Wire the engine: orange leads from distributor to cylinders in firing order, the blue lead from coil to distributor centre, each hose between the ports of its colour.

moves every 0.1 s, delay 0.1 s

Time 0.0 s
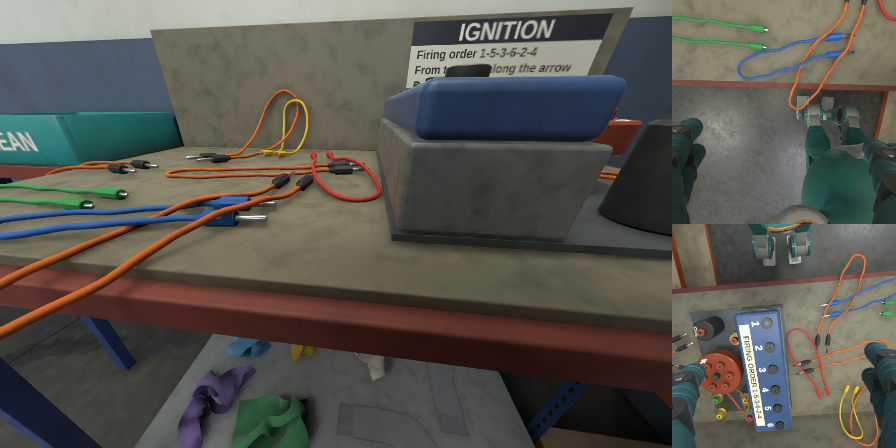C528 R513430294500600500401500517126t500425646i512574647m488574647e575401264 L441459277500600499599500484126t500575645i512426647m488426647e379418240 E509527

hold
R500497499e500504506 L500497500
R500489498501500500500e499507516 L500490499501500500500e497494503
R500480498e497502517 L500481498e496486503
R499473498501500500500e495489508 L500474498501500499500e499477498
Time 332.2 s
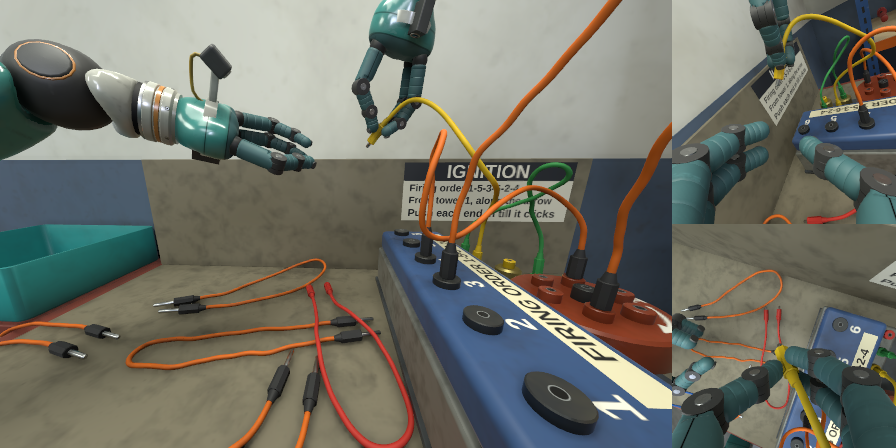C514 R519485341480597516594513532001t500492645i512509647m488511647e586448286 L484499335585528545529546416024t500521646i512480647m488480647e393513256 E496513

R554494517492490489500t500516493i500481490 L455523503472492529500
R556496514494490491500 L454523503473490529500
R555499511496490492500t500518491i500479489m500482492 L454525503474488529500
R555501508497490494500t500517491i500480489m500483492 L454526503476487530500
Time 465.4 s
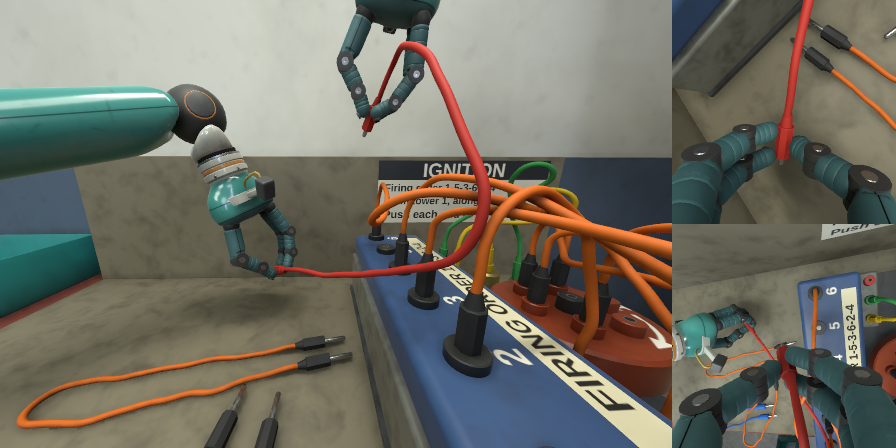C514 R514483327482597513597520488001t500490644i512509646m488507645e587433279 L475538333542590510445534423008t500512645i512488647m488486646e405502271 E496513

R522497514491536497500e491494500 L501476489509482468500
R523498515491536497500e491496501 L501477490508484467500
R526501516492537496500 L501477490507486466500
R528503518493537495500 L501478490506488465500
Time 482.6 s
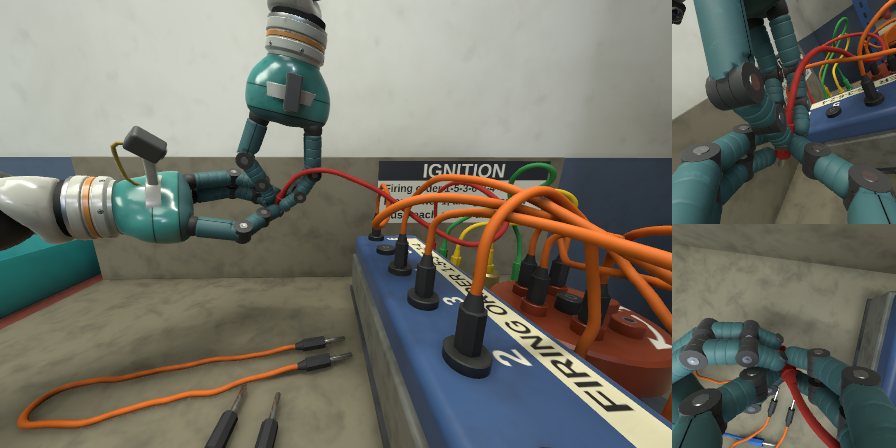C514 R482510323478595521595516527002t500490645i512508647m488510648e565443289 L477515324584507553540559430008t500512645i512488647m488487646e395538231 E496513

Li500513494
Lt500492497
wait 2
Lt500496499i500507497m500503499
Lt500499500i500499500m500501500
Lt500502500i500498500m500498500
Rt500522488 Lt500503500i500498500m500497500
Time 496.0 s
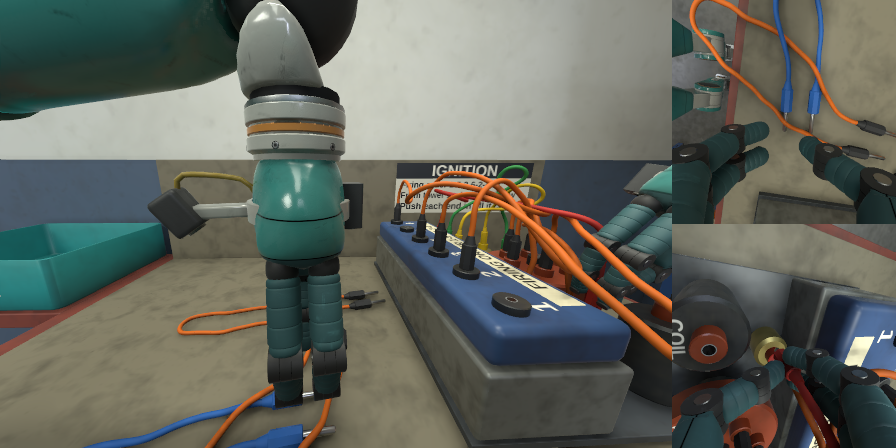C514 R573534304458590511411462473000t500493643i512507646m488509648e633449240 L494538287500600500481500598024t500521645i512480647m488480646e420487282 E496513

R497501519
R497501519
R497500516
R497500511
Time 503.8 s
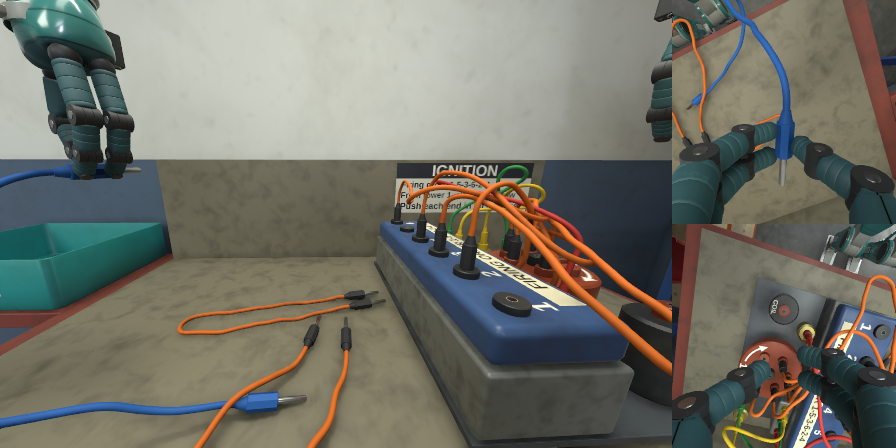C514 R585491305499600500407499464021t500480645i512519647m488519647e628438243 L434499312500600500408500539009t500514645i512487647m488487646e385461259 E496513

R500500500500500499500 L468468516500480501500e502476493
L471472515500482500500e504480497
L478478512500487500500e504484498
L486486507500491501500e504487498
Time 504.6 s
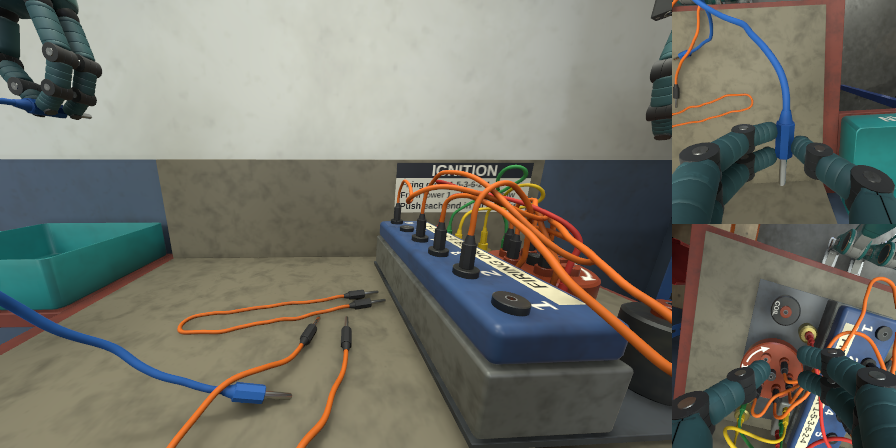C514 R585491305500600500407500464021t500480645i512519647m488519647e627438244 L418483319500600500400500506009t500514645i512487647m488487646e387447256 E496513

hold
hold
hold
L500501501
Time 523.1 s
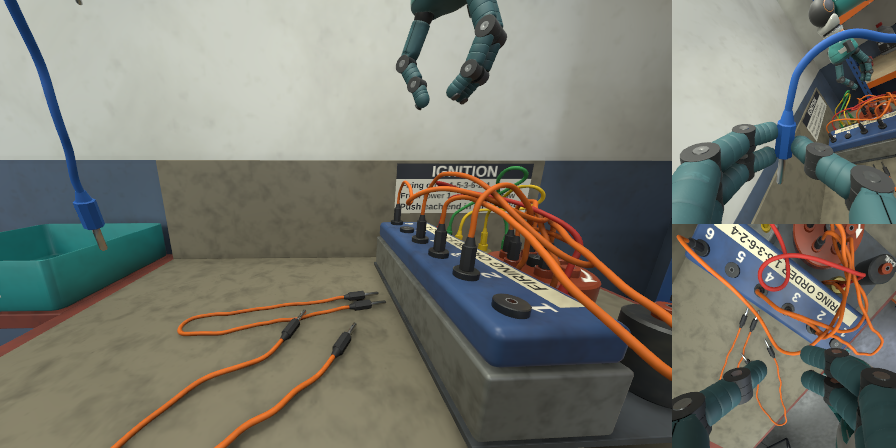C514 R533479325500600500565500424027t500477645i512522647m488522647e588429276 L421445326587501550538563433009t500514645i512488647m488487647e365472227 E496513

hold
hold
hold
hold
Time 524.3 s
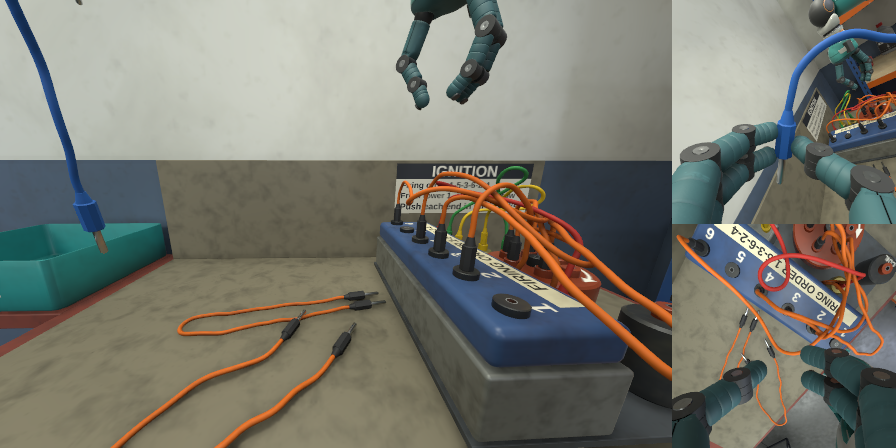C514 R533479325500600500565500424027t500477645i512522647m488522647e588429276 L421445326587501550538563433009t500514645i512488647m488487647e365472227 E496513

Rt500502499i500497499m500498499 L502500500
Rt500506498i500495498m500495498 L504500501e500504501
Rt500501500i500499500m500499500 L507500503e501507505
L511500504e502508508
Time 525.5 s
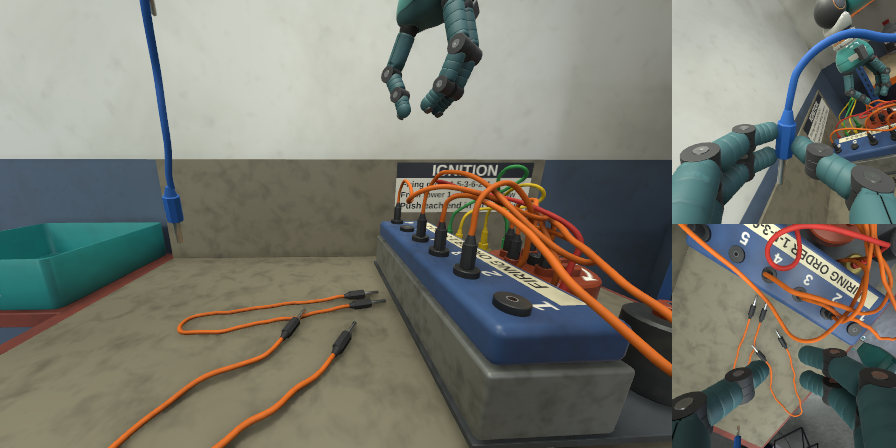C514 R525483325491600501557506418024t500479645i512520647m488520646e588431277 L441444333586502550538563432009t500514645i512488647m488487646e371480242 E496513

R474517500499508509500 L533500512e511497518
R475517500499509509500 L528500511e511496516
R475518501499509509500 L524501509e509497514
R474516501500508509500 L521498507e508496512
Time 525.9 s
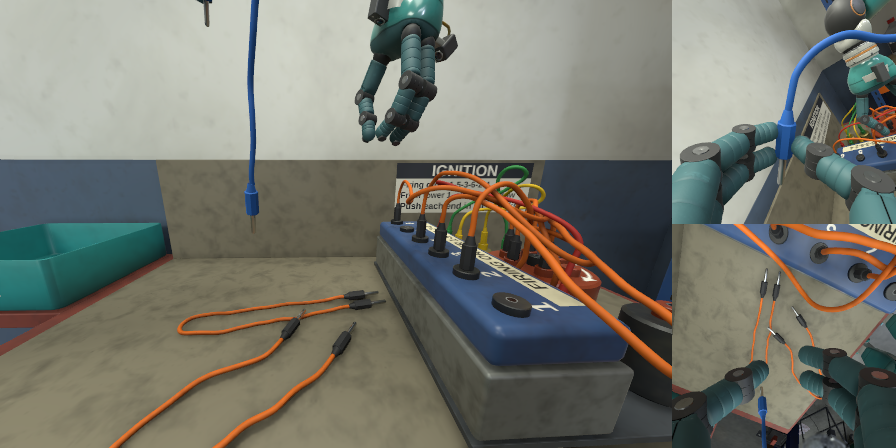C514 R514491325479598502546512412024t500479645i512520647m488520646e586434280 L455445339586502550538563432009t500514645i512488647m488487646e376479250 E496513

R474518500499508509500 L517502506e507498510
R476515500499507509500 L512498504
R481512500499506507500 L508500503
R486510500499504505500 L505501502
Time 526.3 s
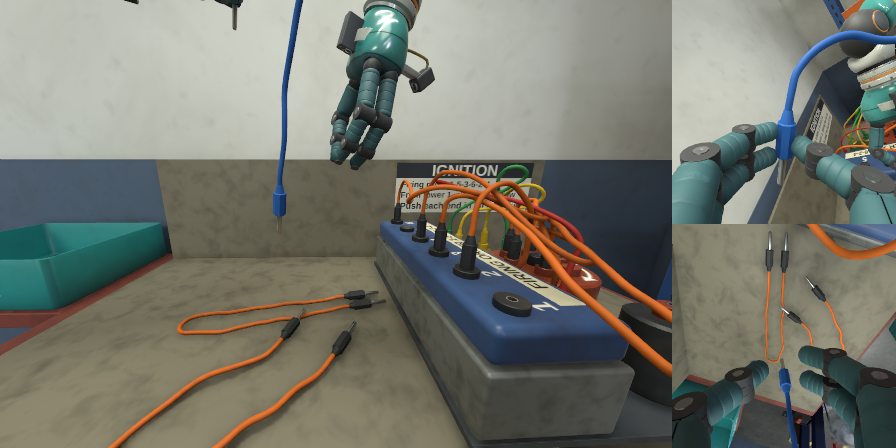C514 R502498325467594504533516407024t500479645i512520647m488520646e585438282 L463444341586501550538563433009t500514645i512488647m488487646e379477254 E496513

R493504501499502503500 L502500501
R498501500
hold
hold
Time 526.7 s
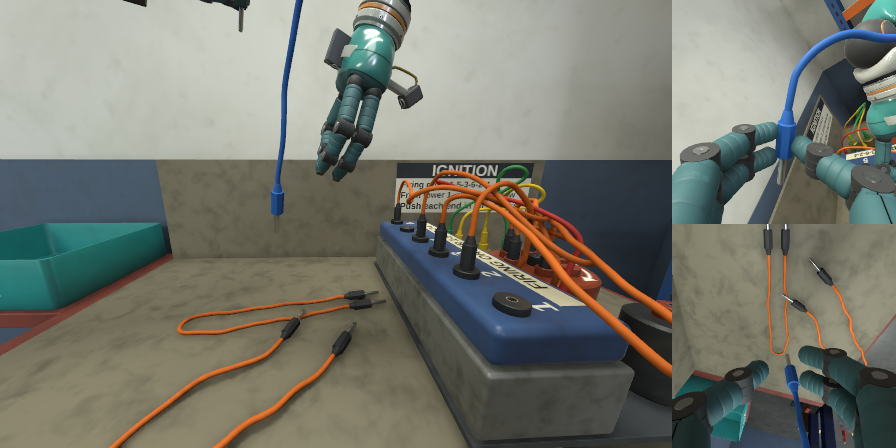C514 R498500326462593504529516406024t500479645i512520647m488520646e584440284 L464444342586502550538563433009t500514645i512488647m488487646e380477255 E496513

hold
hold
hold
hold
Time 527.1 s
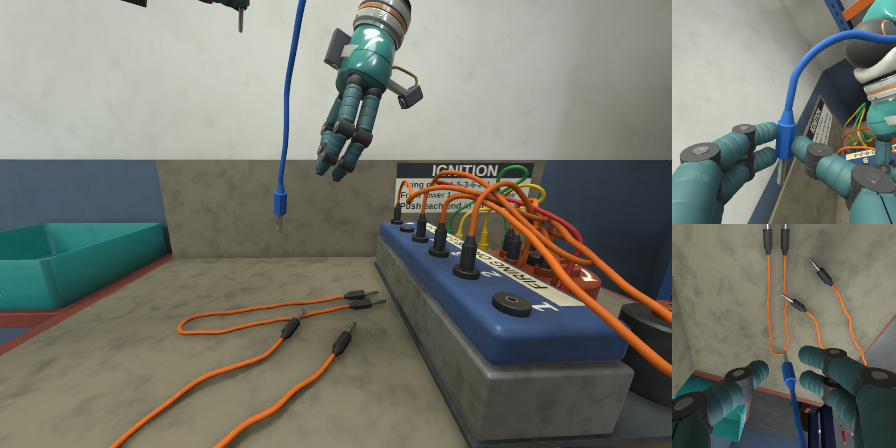C514 R498500325462593504529516406024t500479645i512520647m488520646e584440284 L464444342586502550538563432009t500514645i512488647m488487646e380478255 E496513

hold
hold
hold
hold
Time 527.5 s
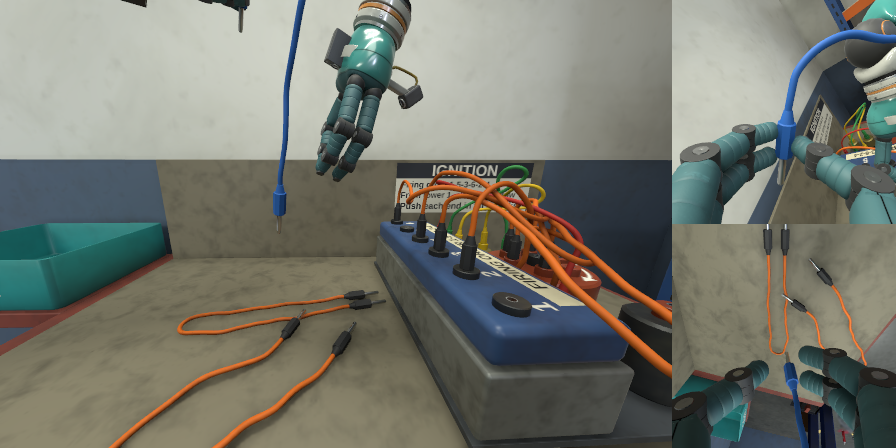C514 R498500325462593504529516406024t500479645i512520647m488520646e584440284 L464444342586502550538563432009t500514645i512488647m488487646e380478255 E496513

hold
hold
hold
hold
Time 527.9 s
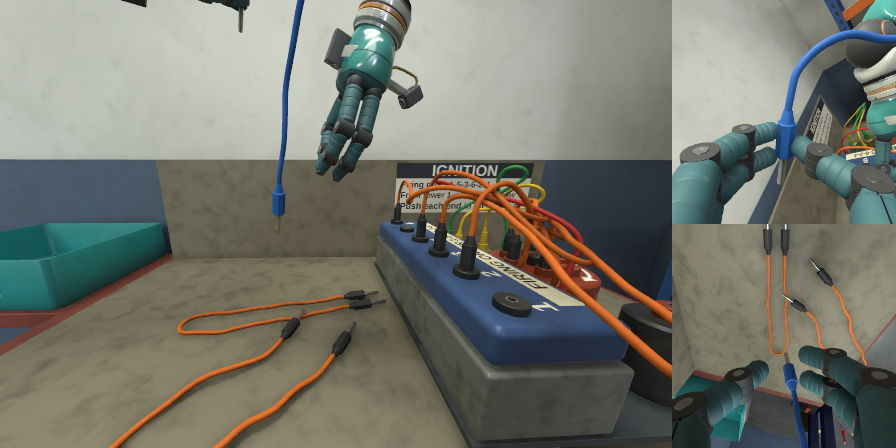C514 R498500325462593504529516406024t500479645i512520647m488520646e584440284 L464444342586502550538563432009t500514645i512488647m488487646e380478255 E496513

hold
hold
R495503498502499501500
R489507496504499501500
R483511493505498501500
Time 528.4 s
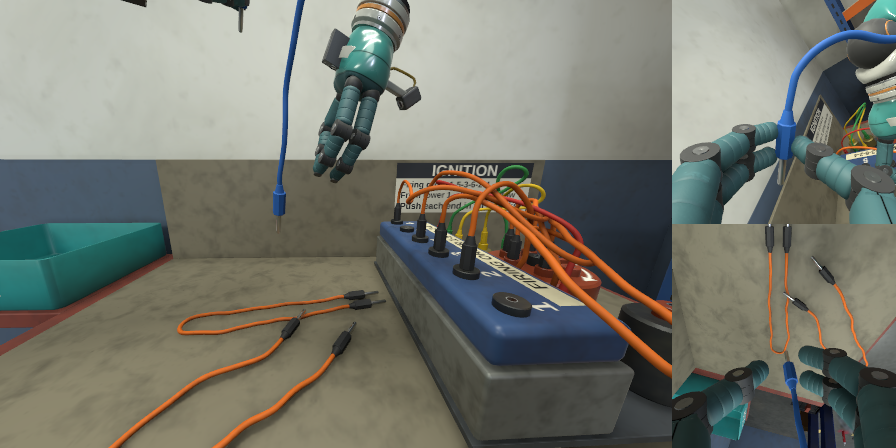C514 R497501325462592506529518406024t500479645i512520647m488520646e584440284 L464444342586502550538563433009t500514645i512488647m488487646e380477255 E496513

R480512492506497502500
R480511492505497502500
R483509494504498501500
R486508496
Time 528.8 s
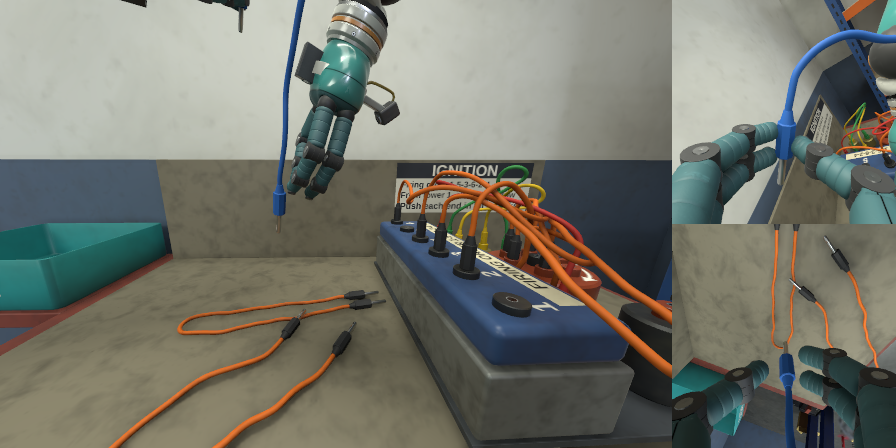C514 R489506322459591511532526409024t500479645i512520647m488520646e580440285 L464444342586502550538563432009t500514645i512488647m488487646e380478255 E496513

R488507497
R490506497
R492504498
R495502499 Lm500512496
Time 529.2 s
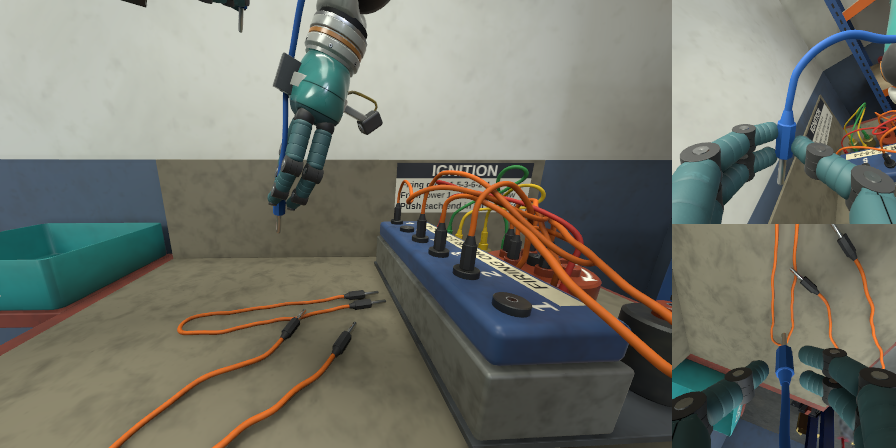C514 R484509321459591512533527409024t500479645i512520647m488520646e576441286 L464444342586502550538563432009t500514645i512488647m488487646e380478255 E496513

hold
hold
hold
hold
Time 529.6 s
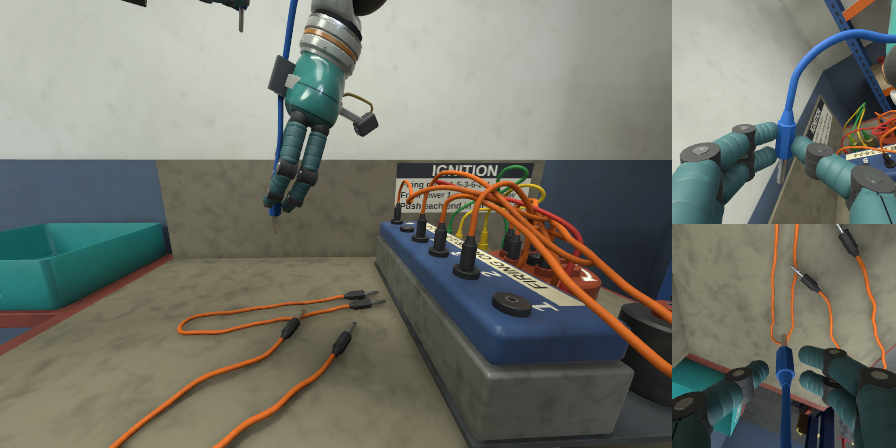C514 R483509321459591512533527409024t500479645i512520647m488520646e575441287 L464444342586502550538563433009t500514645i512488647m488487647e380477255 E496513

hold
hold
hold
hold
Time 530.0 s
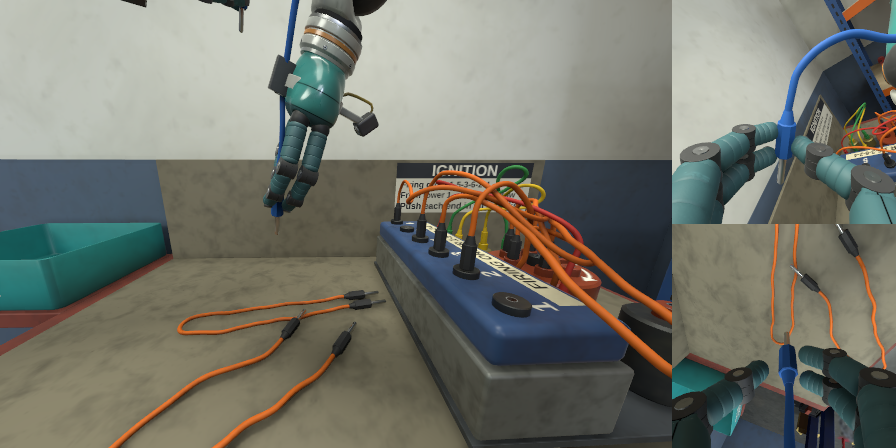C514 R483509321459591512533527409024t500479645i512520647m488520646e575441287 L464444342586502550538563433009t500514645i512488647m488487647e380478255 E496513

hold
R499500500t500502500i500497500m500497500
R498500499t500504500i500495500m500495500
R498500499
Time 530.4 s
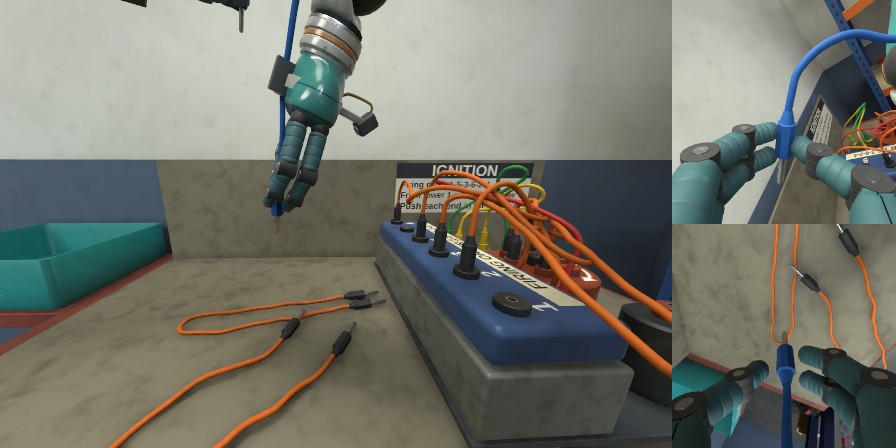C514 R483509321459591512533527409023t500479645i512519647m488519646e575441287 L464444342586502550538563432009t500514645i512488647m488487647e380478255 E496513

Rt500504500i500495500m500495500
Rt500504500i500495500m500495500
Rt500504500i500495500m500495500
Rt500504500i500495500m500495500
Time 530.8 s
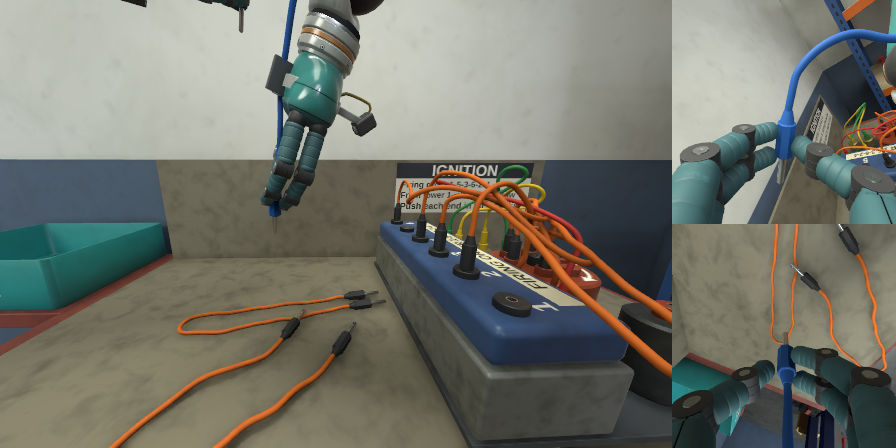C514 R482509320459591512533527409012t500484645i512513647m488514647e574441287 L464444342586502550538563432009t500514645i512488647m488487647e380478255 E496513

Rt500504500i500495500m500495500
Rt500499500i500495500m500499500
Rt500504499i500497499m500497499
Rt500513494i500490495m500490495
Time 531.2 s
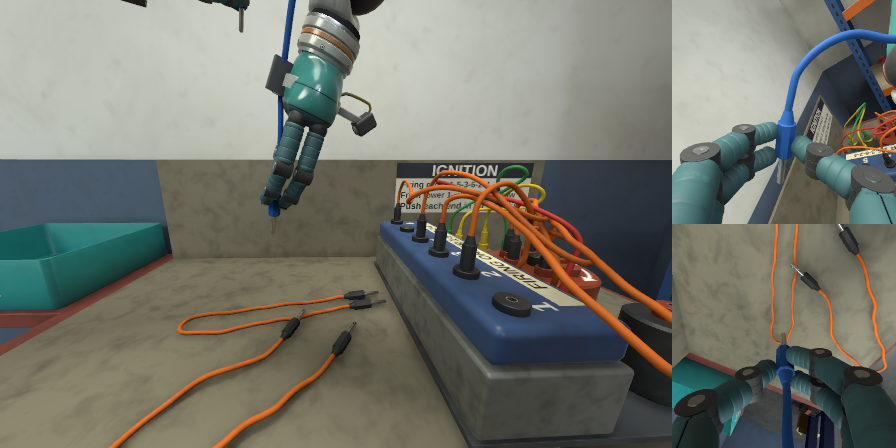C514 R482509320459591512533527409008t500485646i512509647m488511647e574441287 L464444342586502550538563432009t500514645i512488647m488487647e380478255 E496513

Rt500522489i500485492m500484492
Rt500517492i500488494m500487494
Ri500488494m500487494
hold
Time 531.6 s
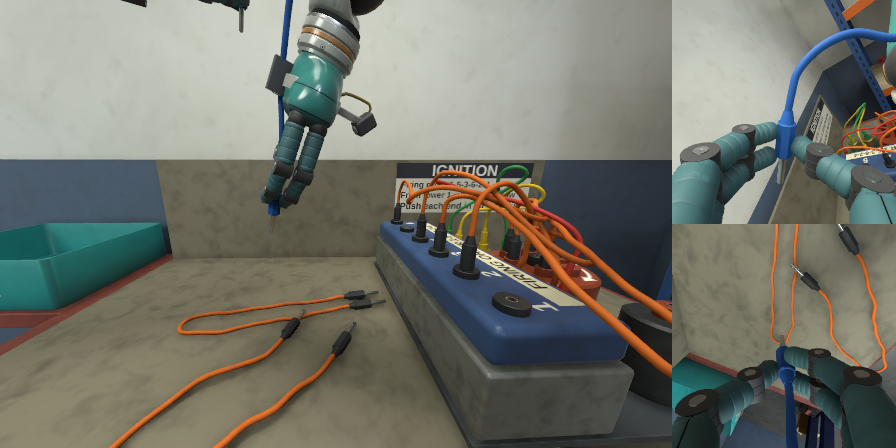C514 R482509320459591512533527409004t500488644i512508646m488510646e574441287 L464444342586502550538563432009t500514645i512488647m488487647e380478255 E496513

Ri500487494
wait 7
R503493501
R508484501
R514472502
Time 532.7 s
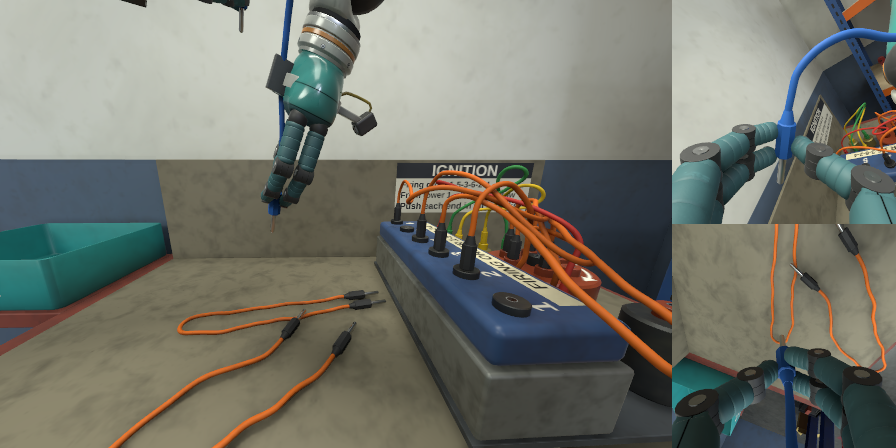C514 R483508320459591512533527409004t500488644i512508646m488510646e575440286 L464444342586502550538563432009t500514645i512488647m488487647e380478255 E496513

R519464502 L502500499
R526460504499501499500e517484487 L508503499500500499500
R533461505497503497500 L516507498499500499500
R541465506495505495500 L528513497498501499500
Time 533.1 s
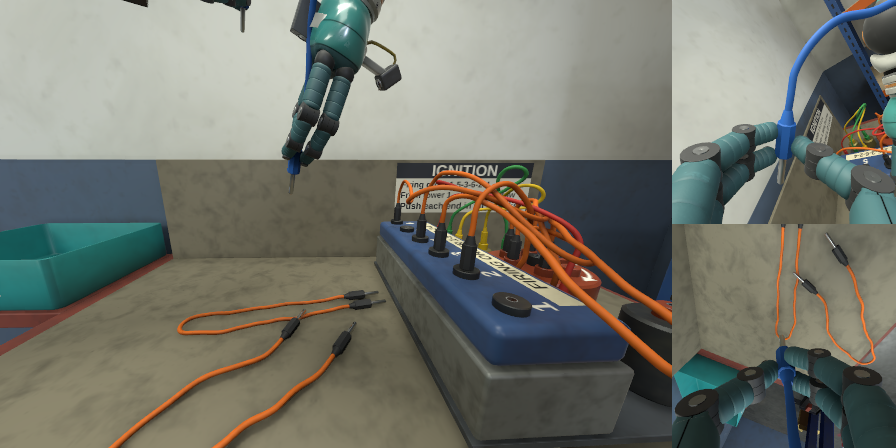C514 R491494322460591512532527409004t500488644i512508646m488510646e582435282 L465445342586501551539563433009t500514645i512488647m488487647e380478256 E496513

R548471507493506492500t500517492i500486494m500486494 L539517497498501498500
R555477509491508490500t500519490i500484492m500484493 L550521498e513497515
R559483510491509489500t500522489i500483491m500482492 L557522499499501499500e518490519
R561489509492509490500t500522488i500482491m500481491 L559523500499501499500t500487495m500513495
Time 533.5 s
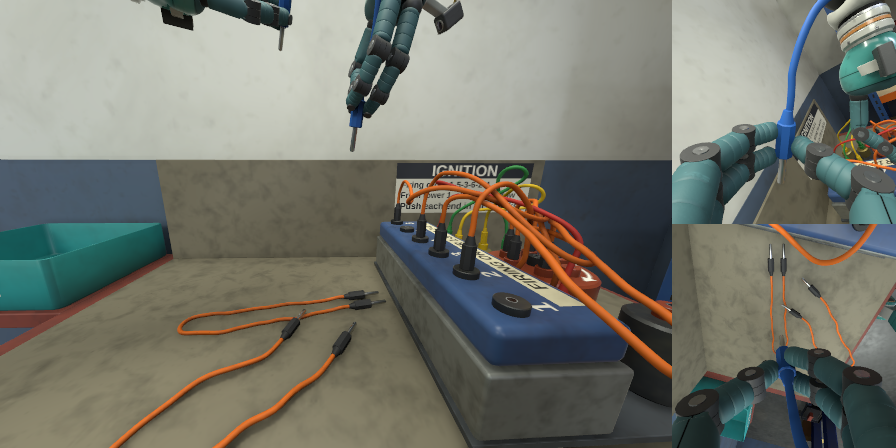C514 R512481324470595506526514404003t500488644i512508646m488510646e589431277 L481452341587500550539561431009t500514645i512488647m488487647e384478260 E496513

R560493509494508490500 L559523501499500499500
R556499508496506491500 L554522502
R550502507498505493500e515500492 L548518502499500500500
R550504507499505494500e517501490 L546518503e537462518
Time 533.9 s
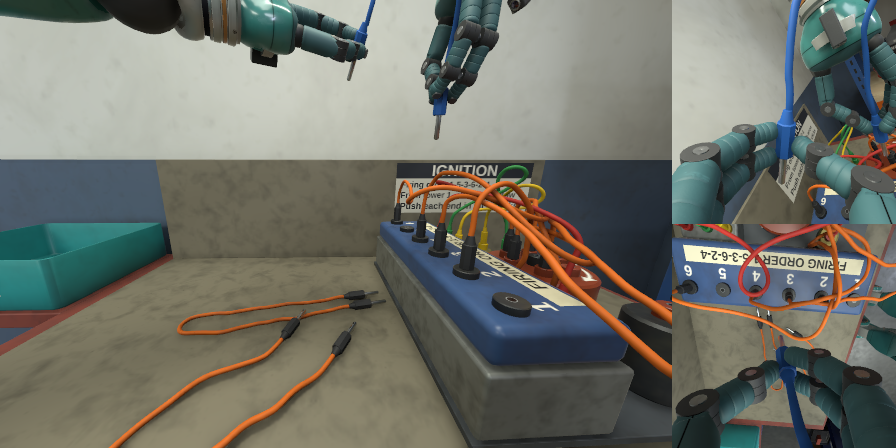C514 R537478328484599500516502401003t500489644i512508646m488509646e596431273 L506461342587499549540559430009t500514645i512488647m488488647e395468270 E496513

R554506507499505494500e519504489 L550521504e546475520
R559510508499504494500e521508490 L556526506e554484521
R562510508500504495500e522508488 L560522505500500500500e558490519
R560511507500504495500e519508489 L560525505
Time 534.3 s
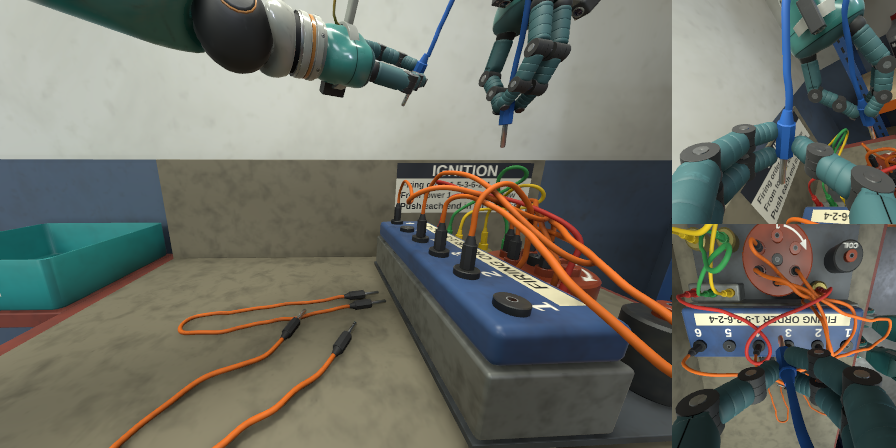C514 R561480331492600499509500400002t500489644i512508646m488510646e604433268 L528469344587499549540559430009t500514645i512488647m488488647e415456278 E496513

R552510506501503495500 L559523505
R540507505501503496500 L556520505
R528505504 L549519504
R517502503500501499500 L539515503
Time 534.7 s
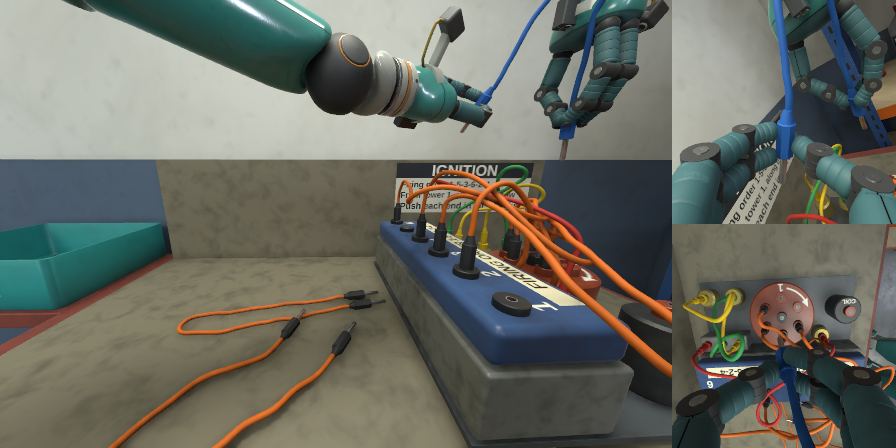C514 R584485334498600500504500400002t500489644i512508646m488510646e611436265 L554479346587499549540559430009t500514645i512488647m488488647e440460284 E496513

R506501501 L527510502
R501500500500500499500 L516506502
L506503501
R499500500
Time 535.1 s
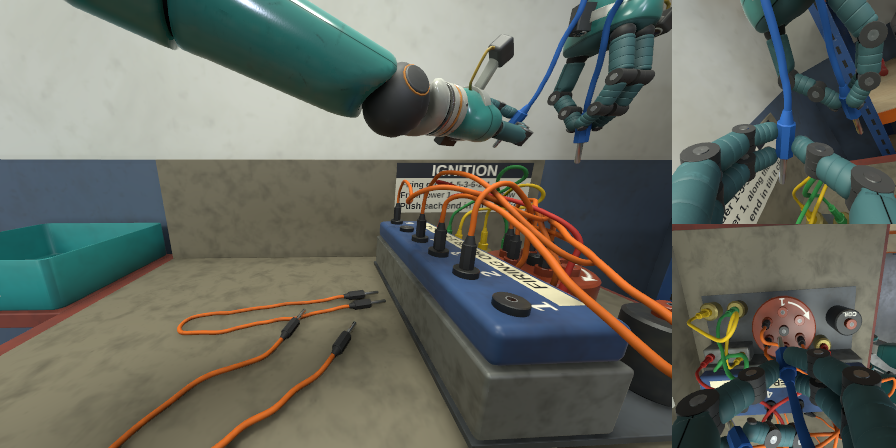C514 R588485334499600500503500400002t500489644i512508646m488510646e612437264 L567484347587499549540559430009t500514645i512488647m488488647e453465285 E496513

hold
hold
R498504501498498503500
R496509501495496506500
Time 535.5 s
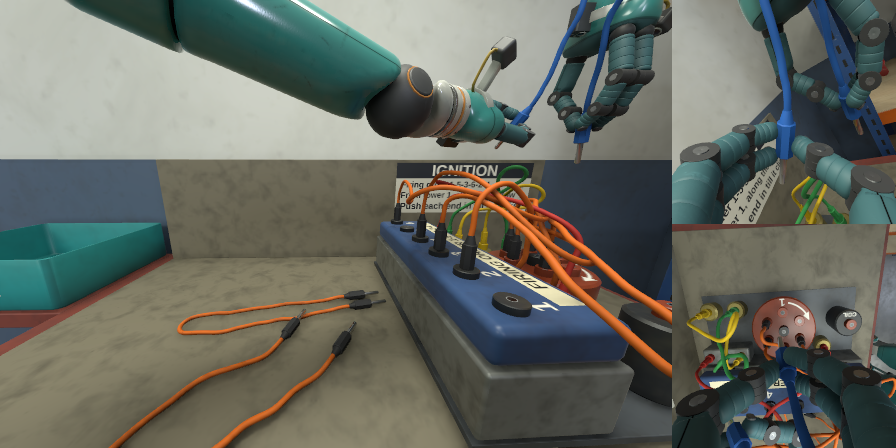C514 R588485334500600500503500400002t500489644i512508646m488510646e612437264 L567484348587499549540559430009t500514645i512488647m488488647e453466285 E496513

R494517502492493510500
R493526503491492513500
R494535503493494511500
R497539502496496507500
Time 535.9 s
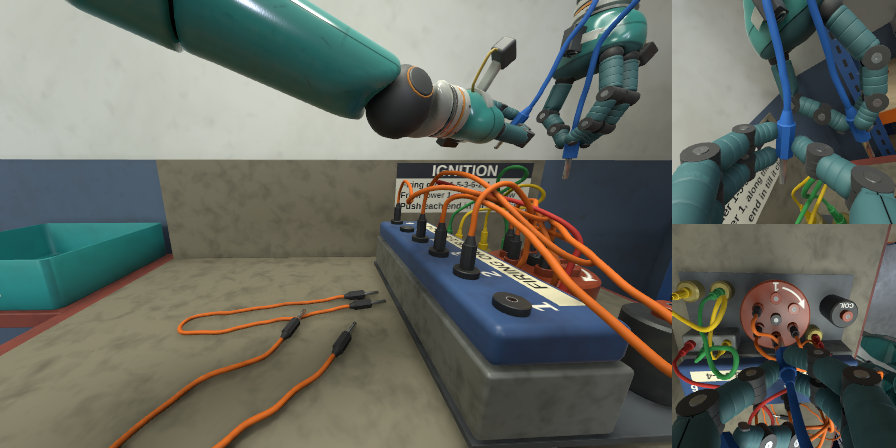C514 R586493335486598489512491401002t500489644i512508646m488510646e611442269 L567484348587499549540559430009t500514645i512488647m488488647e453465285 E496513

R499539501
R499537500499499501500
R499535500e502510501
R498531500e500506502
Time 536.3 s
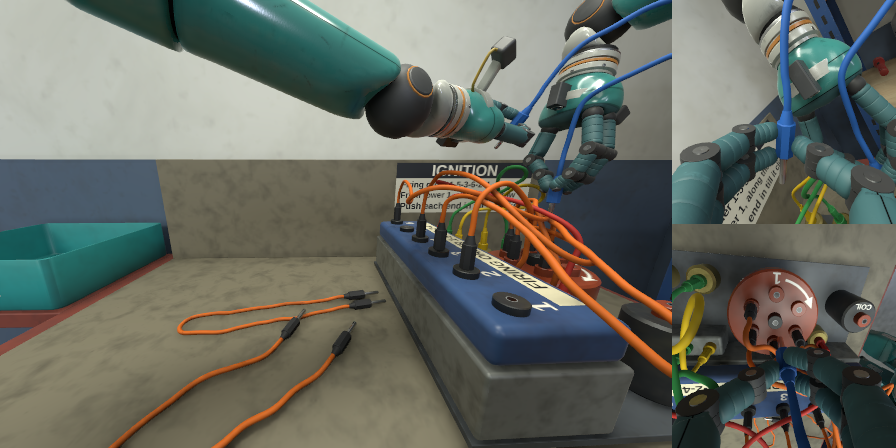C514 R584509335481597484517488402002t500489644i512508646m488510646e612449272 L567484348587499549540559430009t500514645i512488647m488488647e453465285 E496513

R494520500e499504502
R492510500
R494502500
hold
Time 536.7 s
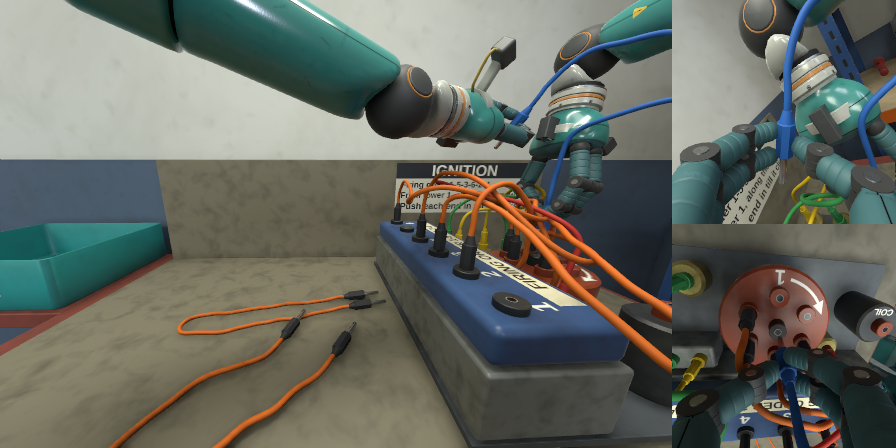C514 R582518335481597484517488402002t500489644i512508646m488510646e612451272 L567484348587499549540559430009t500514645i512488647m488488647e453466285 E496513

hold
hold
hold
R503503501
R505507501
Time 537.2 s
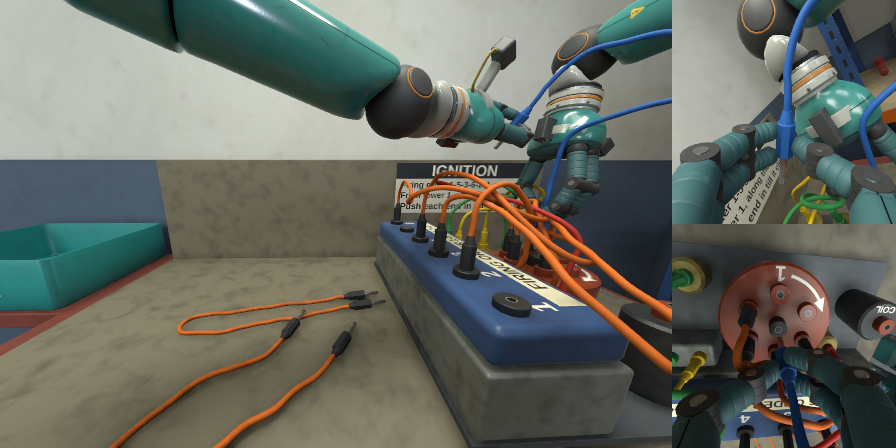C514 R582518335481597484517488402002t500489644i512508646m488510646e612451273 L567484348587499549540559430009t500514645i512488647m488488647e453466285 E496513

R504510501500500500500
R502511501
R501512500
R501512500
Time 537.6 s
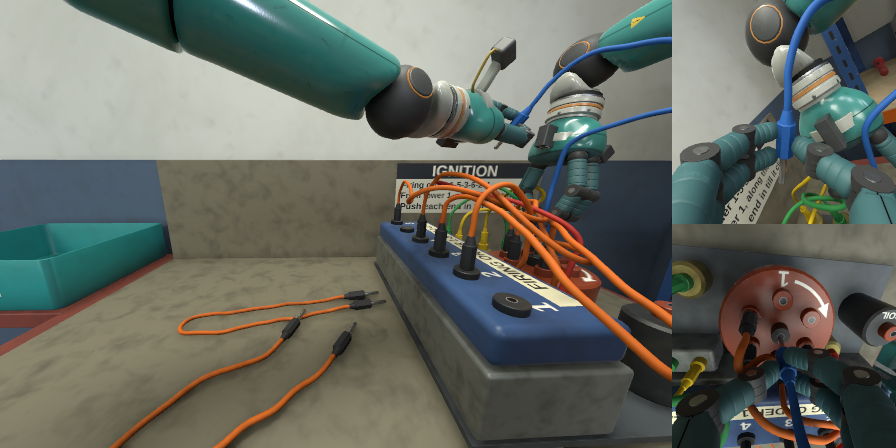C514 R583521336480597485517489402002t500489644i512508646m488510646e612453273 L567484348587499549540559430009t500514645i512488647m488488647e453466285 E496513

R501513500
R501513500
R501514500
R501518499
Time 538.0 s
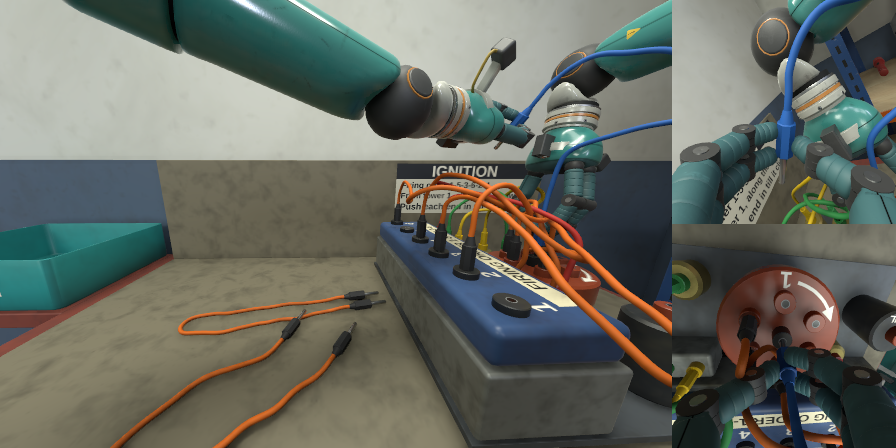C514 R583524336481597486518489402002t500490644i512509646m488510646e612454274 L567484348587499549540559430009t500514645i512488647m488488647e453466285 E496513

R501520499
R501520500
R500523499
R499525499
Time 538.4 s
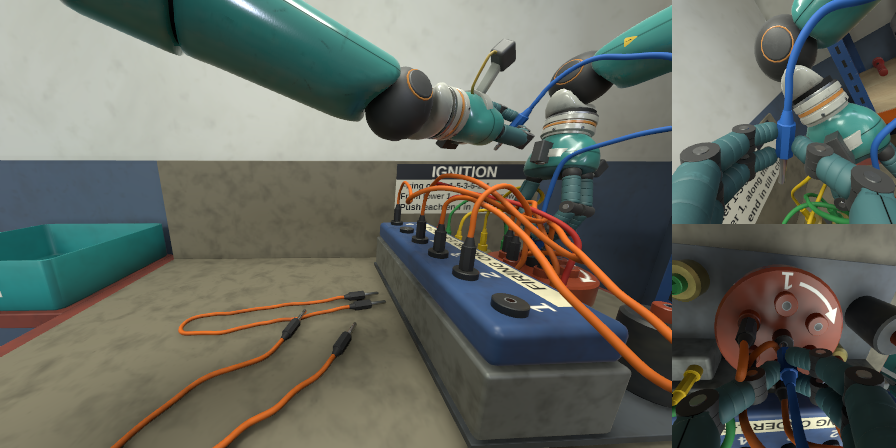C514 R583526336481597486518489402002t500490643i512509646m488510646e612455274 L567484347587499549540559430009t500514645i512488647m488488647e453466285 E496513

hold
hold
hold
hold
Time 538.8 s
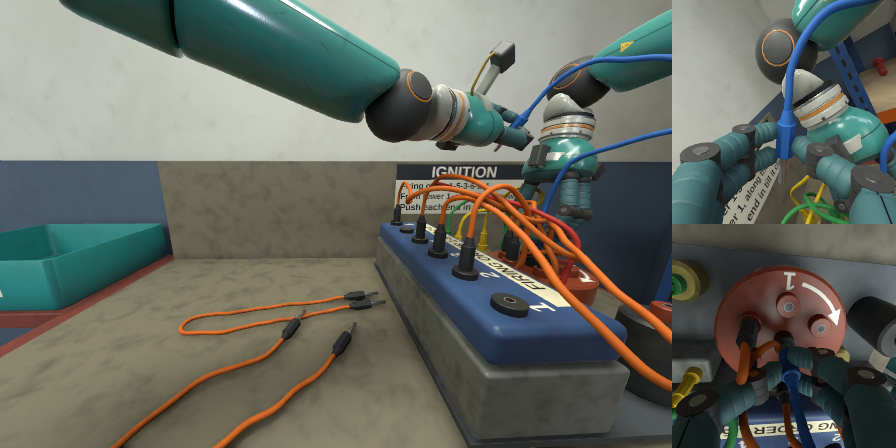C513 R583528336481597486518490402002t500492642i512511646m488511646e612456275 L567485348587499549540559430009t500514645i512488647m488488647e453467285 E496513

hold
hold
L501499504
L502499505
L502499505
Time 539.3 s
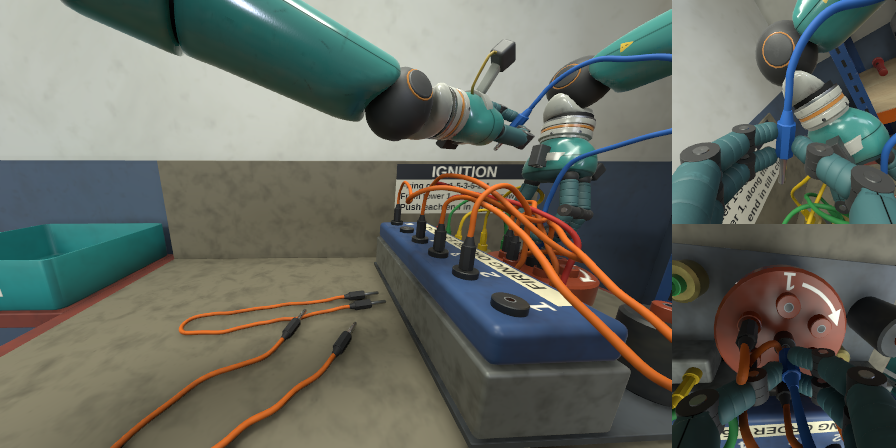C513 R583528336481597486518489402002t500492642i512511646m488511646e612456275 L567484348587499549540559430009t500514645i512488647m488488647e453466285 E496513

hold
hold
hold
R500514498
R500508498
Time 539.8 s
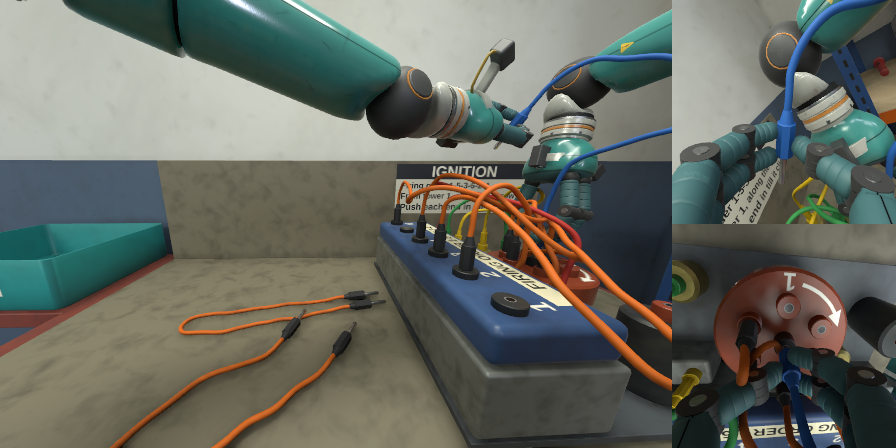C514 R583528336481597486518489402002t500492642i512511646m488511646e612456274 L567484348587499549540559430009t500514645i512488647m488488647e454467285 E496513

R501503499
R501498499
R502493499
R502489499
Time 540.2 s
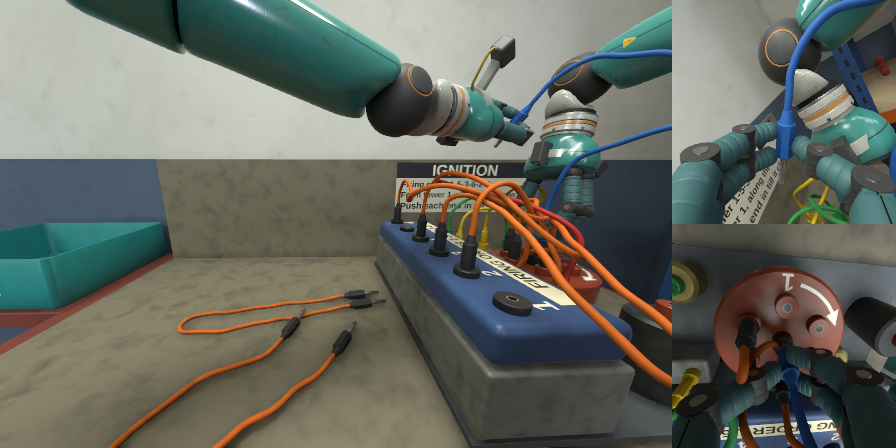C514 R583526335481597485518488402002t500491643i512510647m488510647e612455273 L567483348587499549540559430009t500514645i512488647m488488647e453466285 E496513

R502489500
hold
Rt500518491i500483491m500482491
Rt500517492i500484492m500483492
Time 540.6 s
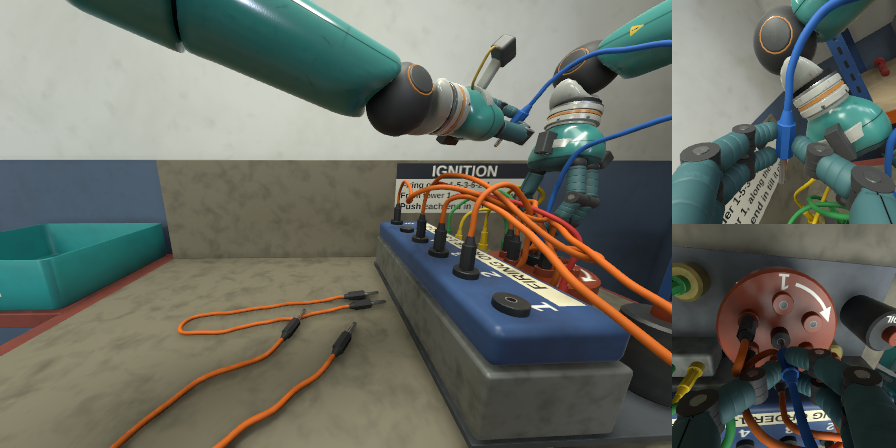C514 R583523336481597485517489402002t500491643i512509647m488510647e612454273 L567483348587499549540560430009t500514645i512488647m488488647e453466285 E496513

hold
hold
L500502499
L500504498
L499504498
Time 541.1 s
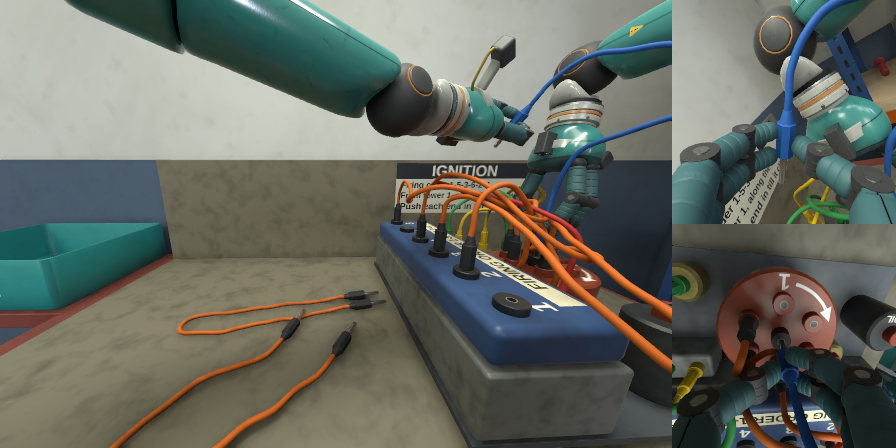C514 R583523335480597485517488402002t500491643i512509647m488510647e612454273 L567484348587499549540559430009t500514645i512488647m488488647e453466285 E496513

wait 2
R500502500
Rt500519490i500482491m500481491
R500502500499498500500t500520489i500481490m500480490 L496501499
R500502500499495500500 L488501496
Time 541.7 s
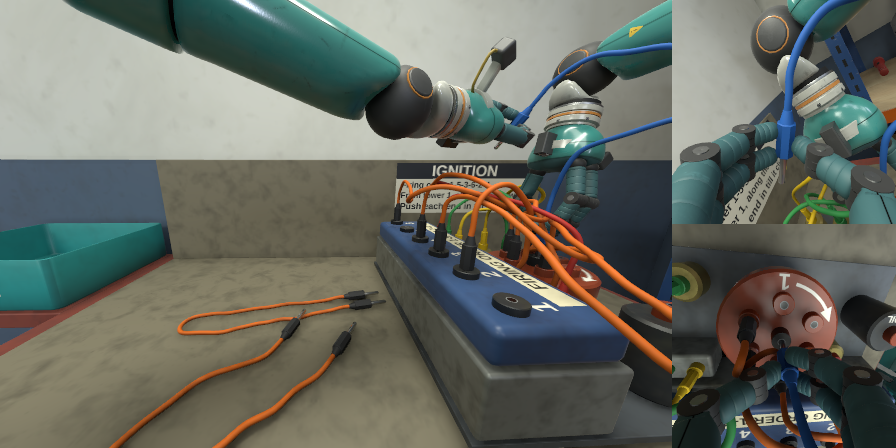C514 R583523335481597485517488402002t500491643i512509647m488510647e612454273 L567484348587499549540559430009t500514645i512488647m488488647e453466285 E496513

R499501500500490500500 L479500493500500501500
R499501501500485500500 L472500491
R499501501500482500500 L468499489
R499501501499481500500 L467500489501501500500e468488497
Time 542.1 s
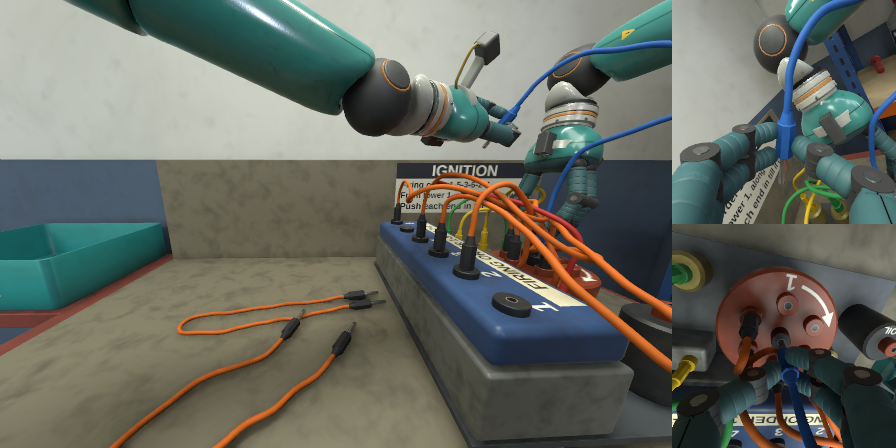C514 R583524335483597482531488406002t500491643i512509646m488510647e611455274 L559484345587500549540560430009t500514645i512488647m488488647e445461285 E496513

R499501500499480499500 L467499489e468489495
R499501501500480499500 L467500489500500501500e467492494
R500500500500481500500 L467499489500500501500e467494493
R500501500500481500500 L467500489
